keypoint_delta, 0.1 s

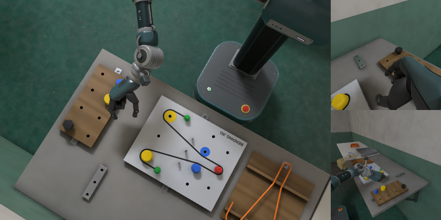R -141 1094 185, 8 70 -71, -99 0 -11, 32, tips 15 15 124, 15 79 125, 6 44 74, -10 41 66, -21 39 60. Base. Camera 1184, 0 98 18, 100 0 0

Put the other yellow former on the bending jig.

R478500546492504499483504506t500500500i500500500m500500500l500500500 B500500500
